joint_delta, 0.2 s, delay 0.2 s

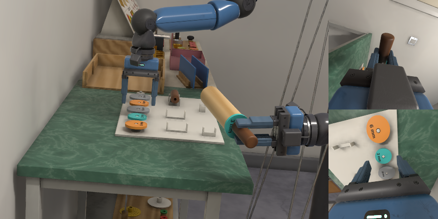R joints 2 16 69 0 -84 117, 525 -232 78, 0 0 -100, 87 -49 0, 74. L joints 28 -1 62 105 -56 -27, 537 254 140, 90 -43 -8, 12 5 99, 27. Torso joints 845. Base. Camera 1241 1092 476, -50 -82 -27, -86 50 9

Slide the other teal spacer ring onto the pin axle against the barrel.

R500523392500586501500 L501499500502497505473 B500500500
